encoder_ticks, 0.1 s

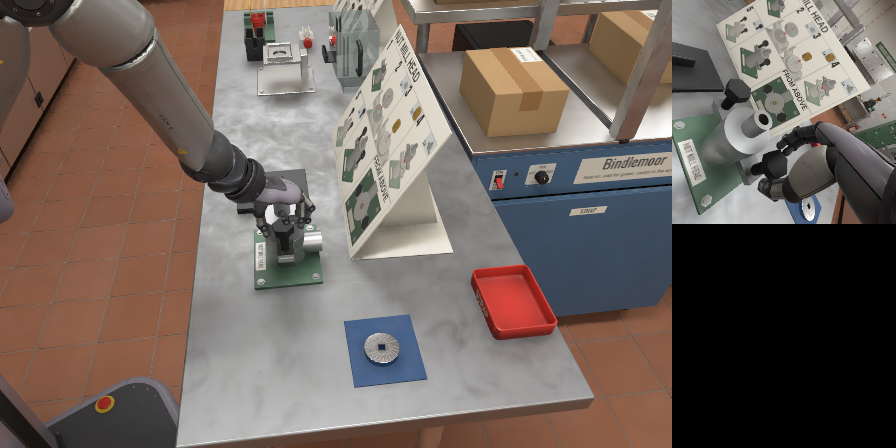R joints 150 18 -2 130 29 22 -37, 454 -211 931, 0 0 -100, 99 -17 0, 42, tips 13 12 105, 20 66 105, 5 67 105, -9 34 56. Torso joints 780. Base. Camera 171 -750 1491, 43 60 -68, 81 -59 -1
3753,2255,2020,3528,2373,2302,1625,42,13,12,105,20,66,105,5,67,105,-9,34,56,780,0,0,2048

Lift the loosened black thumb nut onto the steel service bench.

3753,2248,2021,3527,2384,2303,1631,42,13,12,105,20,65,105,5,68,105,-9,34,56,780,0,0,2048
